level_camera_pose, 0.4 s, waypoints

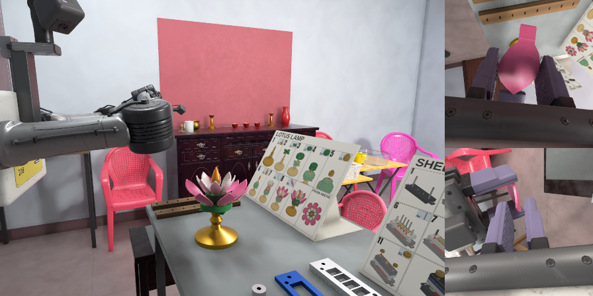R -234 120 1038, 6 69 72, 36 66 -66, 17. L -236 150 1088, 36 86 -37, 93 -30 22, 45. Base. Camera 1178, 0 17 98, 100 0 0
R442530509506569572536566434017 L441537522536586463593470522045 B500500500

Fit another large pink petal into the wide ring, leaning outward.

L441537522536586463593470522035 B499501387
